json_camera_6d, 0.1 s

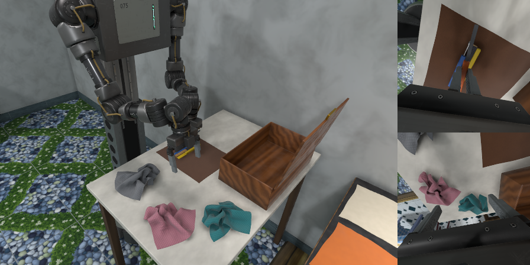R -45 107 945, 11 89 44, 69 -39 61, 110. L -44 27 1282, -3 82 57, 84 33 -43, 12. Base. Camera 822, 4 -82 -57
{"right": {"position": [-0.045, 0.107, 0.945], "rotation": [-0.718, -0.232, 0.657, 0.687, -0.389, 0.614], "gripper": 0.110}, "left": {"position": [-0.044, 0.027, 1.282], "rotation": [0.540, -0.464, 0.703, 0.841, 0.327, -0.430], "gripper": 0.012}, "base": [0.000, 0.000, 0.000]}

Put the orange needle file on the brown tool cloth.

{"right": {"position": [-0.045, 0.107, 0.945], "rotation": [-0.717, -0.232, 0.657, 0.687, -0.390, 0.613], "gripper": 0.110}, "left": {"position": [-0.059, 0.034, 1.277], "rotation": [0.611, -0.435, 0.661, 0.791, 0.373, -0.485], "gripper": 0.000}, "base": [0.000, 0.000, 0.001]}
